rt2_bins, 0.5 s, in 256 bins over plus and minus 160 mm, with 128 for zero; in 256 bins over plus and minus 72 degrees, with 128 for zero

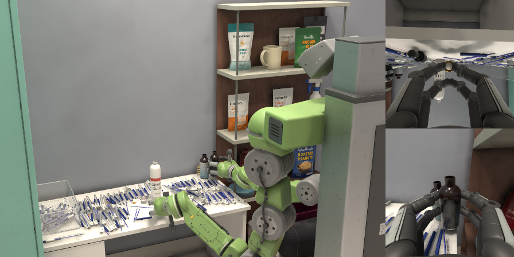R 816 16 81, 99 8 -9, 8 -100 0, 34, tips 18 -24 146, 18 26 146, -18 26 146, -18 -24 145. L 569 369 50, 91 0 -42, 0 100 0, 4, tips 18 8 146, 18 -12 146, -18 -5 145, -18 5 145. Camera -1031 901 867, 88 -37 -29, -39 -92 -1

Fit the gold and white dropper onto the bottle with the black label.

0 102 141 146 128 128 128 216 128 128 128 128 128 128 128 128 128 128 128 128 126 128 154 128 128 128 255 128 128 128 128 128 128 128 128 128 128 128 128
